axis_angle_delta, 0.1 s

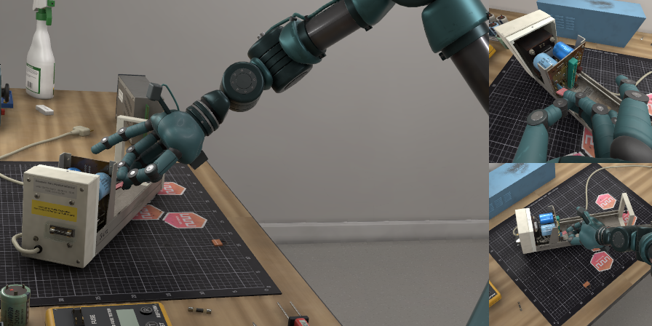R 252 -667 97, 64 -45 -62, -53 -84 6, 0, tips 0 -3 142, 35 78 145, 12 -4 143, -12 3 145, -35 78 145. Camera 1244 1 521, -86 -40 -30, -45 89 11

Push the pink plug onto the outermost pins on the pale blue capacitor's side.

position: 0.3 0.5 -0.7; rotation: 0.93 0.36 -0.06 16.8; thumb: 0.0 0.8 -0.4; index: 0.0 -0.1 0.0; middle: 0.0 -0.1 0.0; ring: 0.0 -0.7 -0.3; little: 0.0 -0.1 0.0
